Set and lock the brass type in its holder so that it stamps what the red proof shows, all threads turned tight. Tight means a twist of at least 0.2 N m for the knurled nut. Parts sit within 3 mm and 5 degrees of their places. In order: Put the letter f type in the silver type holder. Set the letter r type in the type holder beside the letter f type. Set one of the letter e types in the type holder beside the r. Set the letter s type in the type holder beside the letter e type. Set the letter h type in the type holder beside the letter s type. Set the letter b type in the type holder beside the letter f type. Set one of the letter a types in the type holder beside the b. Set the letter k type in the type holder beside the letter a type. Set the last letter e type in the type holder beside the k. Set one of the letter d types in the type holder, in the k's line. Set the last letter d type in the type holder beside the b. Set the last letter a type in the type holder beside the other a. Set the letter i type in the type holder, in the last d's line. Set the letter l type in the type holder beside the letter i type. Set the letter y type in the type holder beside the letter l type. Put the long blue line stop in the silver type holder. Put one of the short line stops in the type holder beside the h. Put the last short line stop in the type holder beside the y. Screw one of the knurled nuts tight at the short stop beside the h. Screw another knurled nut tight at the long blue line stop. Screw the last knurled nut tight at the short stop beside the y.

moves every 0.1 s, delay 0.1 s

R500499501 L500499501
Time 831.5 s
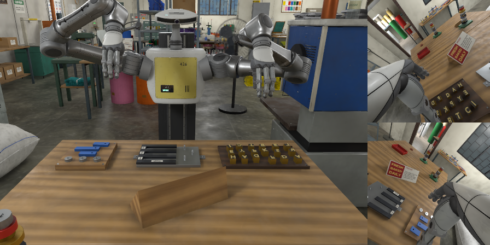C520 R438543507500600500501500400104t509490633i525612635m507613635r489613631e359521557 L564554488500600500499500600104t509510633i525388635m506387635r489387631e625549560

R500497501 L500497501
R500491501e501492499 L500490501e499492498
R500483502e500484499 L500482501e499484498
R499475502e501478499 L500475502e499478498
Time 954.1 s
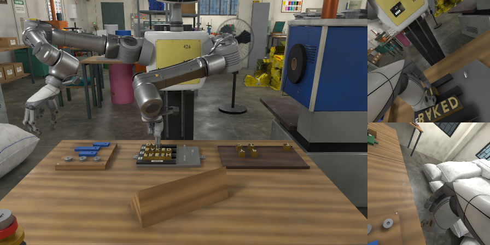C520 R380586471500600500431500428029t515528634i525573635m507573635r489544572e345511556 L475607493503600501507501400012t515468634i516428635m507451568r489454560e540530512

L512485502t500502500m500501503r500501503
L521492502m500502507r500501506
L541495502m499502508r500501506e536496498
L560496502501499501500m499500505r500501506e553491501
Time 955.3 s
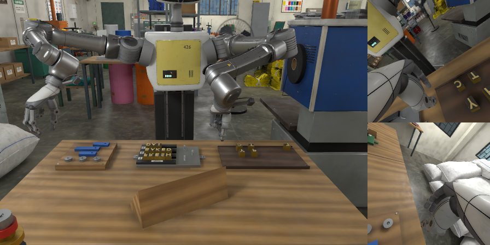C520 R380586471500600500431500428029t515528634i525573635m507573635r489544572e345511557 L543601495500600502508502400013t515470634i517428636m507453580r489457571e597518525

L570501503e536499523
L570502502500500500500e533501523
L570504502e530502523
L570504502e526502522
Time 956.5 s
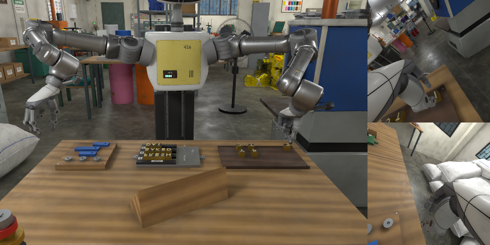C520 R380586471500600500431500428029t515528634i525573635m507573635r489544572e345511557 L601604497499600503509503400013t515470634i517428636m507453580r489457571e621519545

hold
L499506501499501500500
L497512501
L498514501500501499500
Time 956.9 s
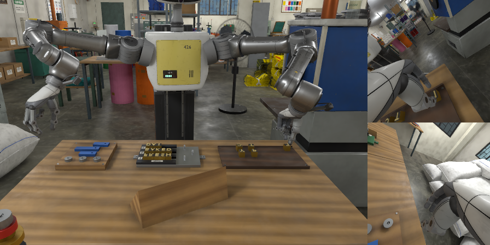C520 R380586471500600500431500428029t515528634i525573635m507573635r489544572e345511557 L600608497500600502508502400013t515470634i517428636m507453580r489457571e621521545

L499512500
L500509501
L501505502
hold
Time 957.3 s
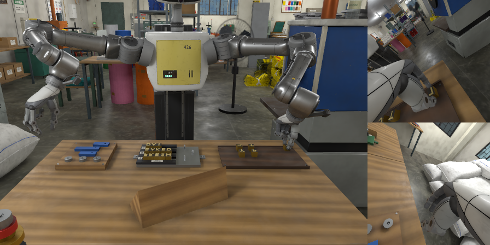C520 R380586471500600500431500428029t515528634i525573635m507573635r489544572e345511557 L600611497500600502508502400013t515470634i517428636m507453580r489457571e620523544

hold
L500499501
hold
Lt500499500i499502500
Lt501496500i500505500
Li500505500
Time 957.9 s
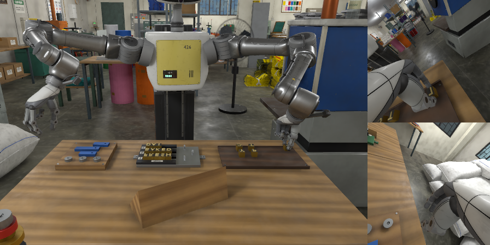C520 R380586471500600500431500428029t515528634i525573635m507573635r489544572e345511557 L600611497500600502508502400011t515469634i516430636m507453580r489457571e620523544

Lt501496500i501506500
Lt500496499i501506498
Lt501490497i502510496m500500497r500500497
L500499501t501485495i502514495
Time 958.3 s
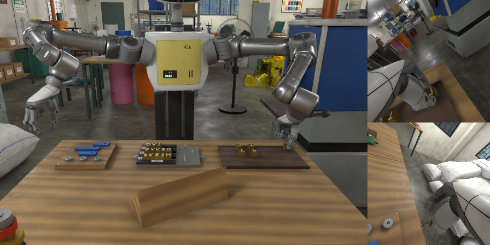C520 R380586471500600500431500428029t515528634i525573635m507573635r489544572e345511557 L600611497500600502508502400010t515468634i517433635m507453580r489457570e620523544

L500495501t501485496m500500496r500500497
L500489501t501486496m500500497r500500497
L499480501t501486496m500500497r500500497
L496475501499499500500t501486496m500500497r500500497e499485501
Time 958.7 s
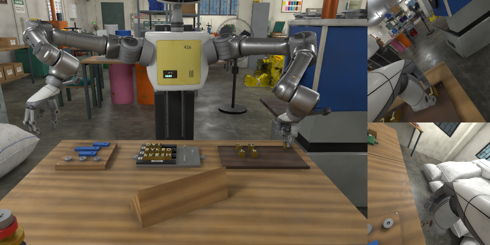C520 R380586471500600500431500428029t515528634i525573635m507573635r489544572e345511557 L600607497500600502508502400009t516468634i517433635m507453575r489457566e621521544

L489481501497492500500t501486496m500500497r500499497
L478491502493482499500t501486496m500500497r500499497
L457495502488466496500t501486496m500500497r500499497
L437495502484452493500t501486496m500500497r500499498e506483511
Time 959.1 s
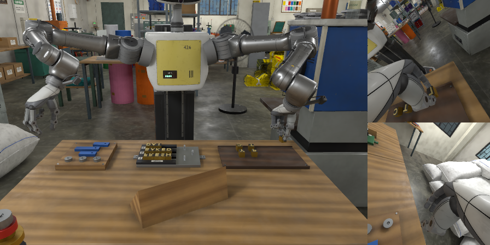C520 R380586471500600500431500428029t515528634i525573635m507573635r489544572e345511557 L589602496505600492534491406009t516468634i517433635m507453571r489455562e623515548

L427494502485446491500t501486496m500500497e499480504
L426494501488446491500t501486496m500499498r500498499e490482493
L428496499492447492500t501486496m500499498e481484483
L430497498495449495500e470479475
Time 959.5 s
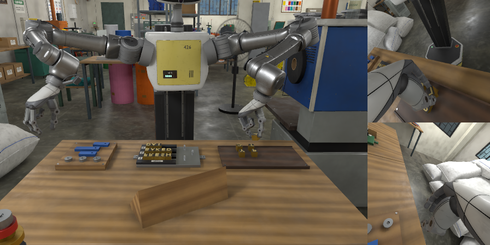C520 R380586471500600500431500428029t515528634i525573635m507573635r489544572e345511557 L560600496530595489586468460009t516467634i517433635m507452568r489453560e619507545

L433498498498451499500e466479474
L437498498499452502500
L441499498498454504500
L446500499496457507500e478500484
